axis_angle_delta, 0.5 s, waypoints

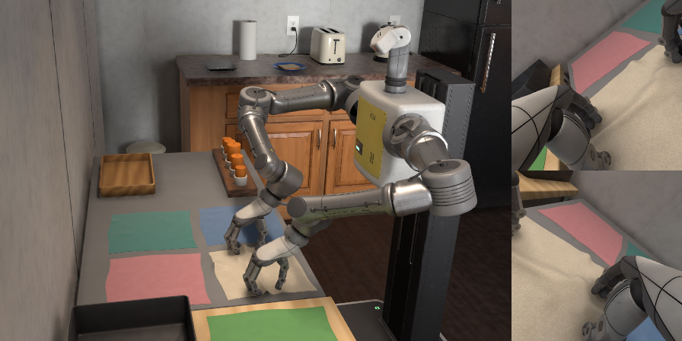R 547 194 16, 0 0 -100, 100 0 0, 47, tips 14 22 134, 25 83 135, 7 87 135, -11 73 132. L 537 389 16, 0 0 -100, -100 0 0, 46, tips 14 -22 134, 25 -86 136, 7 -83 135, -11 -76 131. Base. Camera 862 1627 853, -21 -90 -38, -98 22 3

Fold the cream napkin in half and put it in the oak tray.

right position: -0.2 0.0 -0.2; rotation: -0.18 0.98 -0.04 0.7; gripper: 3.8; thumb: 0.1 0.6 0.0; index: 0.0 -0.8 0.0; middle: 0.0 0.0 0.1; ring: 0.0 -1.2 0.0
left position: -0.2 0.0 -0.3; rotation: 0.09 0.99 -0.06 0.6; gripper: 2.3; thumb: 0.1 -0.6 0.0; index: 0.0 0.9 -0.1; middle: 0.0 0.2 -0.1; ring: 0.0 0.8 0.0
base: 0.0 0.0 0.0
